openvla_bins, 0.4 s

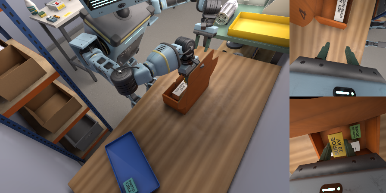R 248 -86 845, 34 67 66, -67 66 -33, 39. L 318 -275 902, -4 80 60, -73 -43 53, 50. Base. Camera 776, -20 -59 -78

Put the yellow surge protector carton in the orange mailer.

157 109 135 127 125 123 85 128 128 128 128 128 128 116 128 128 128
